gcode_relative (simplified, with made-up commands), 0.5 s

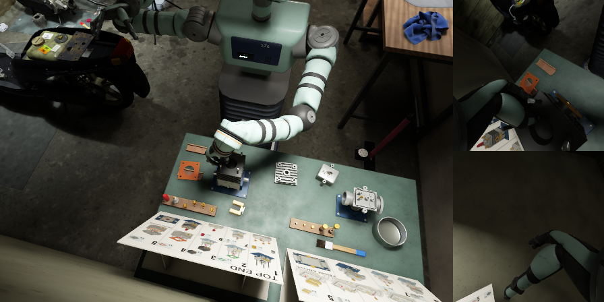R 406 -351 468, 84 48 -24, 54 -74 40, 81, tips 13 -10 103, 18 89 104, 3 90 105. L 564 -22 152, 3 34 -94, 1 94 34, 17, tips 13 -25 104, 17 -54 105, 3 -55 105. Base. Camera 933 93 969, -45 -12 -89, -24 97 -1

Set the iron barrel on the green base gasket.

T1 G91 G1 X0.3 Y0.0 Z-0.1
T2 G91 G1 X0.9 Y0.2 Z0.3 A-0.3 B-0.2 C-0.1 S2.1
T2 M100 (thumb) -2.1 1.3 1.1
T2 M100 (index) -0.1 -1.6 1.0
